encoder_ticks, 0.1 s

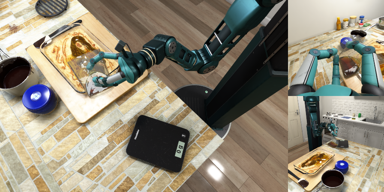R joints -21 9 130 40 -46 101, 552 230 253, 92 29 -25, 11 -82 -56, 28, tips 0 -4 146, 34 19 153, -20 12 154. Torso joints 693. Camera 380 499 751, 4 -41 -91, -100 -7 -1
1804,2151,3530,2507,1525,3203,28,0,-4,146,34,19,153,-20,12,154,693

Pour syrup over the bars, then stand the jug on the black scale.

1803,2151,3532,2504,1521,3203,13,0,13,134,26,15,151,-6,3,147,693
